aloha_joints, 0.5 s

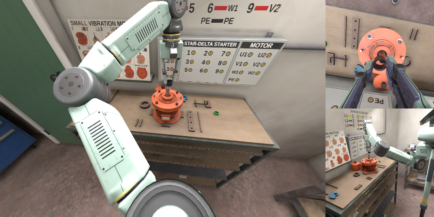R joints -54 113 64 86 66 115 125, 697 51 255, 0 -1 -100, -21 98 -1, 27. Torso joints 620. Base. Head 9 43. Camera 238 13 495, 72 11 -68, 15 -99 0
[-0.949, 1.971, 1.114, 1.506, 1.148, 2.010, 2.177, 0.22, 0.620, 0.000, 0.000, 0.000, 0.153, 0.754]

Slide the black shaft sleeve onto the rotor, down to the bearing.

[-0.960, 1.963, 1.119, 1.511, 1.161, 2.006, 2.192, 0.15, 0.620, 0.000, 0.000, 0.000, 0.152, 0.754]
